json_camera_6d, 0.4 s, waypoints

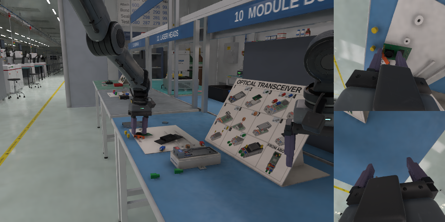R 294 100 466, 17 90 39, 85 7 -52, 94. L -125 91 1093, -6 99 12, 88 0 47, 40. Base. Camera 341, 0 -98 -21
{"right": {"position": [0.294, 0.100, 0.466], "rotation": [0.498, -0.424, 0.756, 0.850, 0.067, -0.522], "gripper": 0.094}, "left": {"position": [-0.125, 0.091, 1.093], "rotation": [-0.470, -0.133, 0.873, 0.881, -0.002, 0.474], "gripper": 0.040}, "base": [0.000, 0.000, 0.000]}

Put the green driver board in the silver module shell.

{"right": {"position": [0.294, 0.100, 0.466], "rotation": [0.498, -0.424, 0.756, 0.850, 0.067, -0.522], "gripper": 0.094}, "left": {"position": [-0.125, 0.091, 1.093], "rotation": [-0.470, -0.141, 0.872, 0.881, -0.006, 0.473], "gripper": 0.000}, "base": [0.000, 0.000, 0.000]}
